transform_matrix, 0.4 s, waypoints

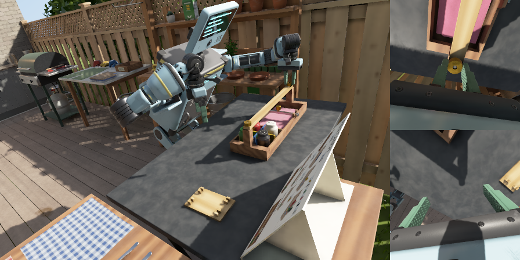R 388 -329 1014, 0 -1 -100, 77 -64 1, 110. L 541 239 962, -1 0 -100, -100 0 1, 27. Base. Camera 990 -1011 1425, -61 64 -47, 77 62 -17
right matrix: 0.639 0.769 0.004 0.388 0.769 -0.639 -0.008 -0.329 -0.004 0.008 -1.000 1.014; gripper: 0.110
left matrix: 0.005 -1.000 -0.009 0.541 -1.000 -0.005 0.002 0.239 -0.002 0.009 -1.000 0.962; gripper: 0.027
base: 0.000 0.000 0.000

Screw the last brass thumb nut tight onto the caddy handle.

left matrix: -0.602 -0.798 -0.013 0.541 -0.798 0.602 0.006 0.239 0.003 0.014 -1.000 0.963; gripper: 0.024
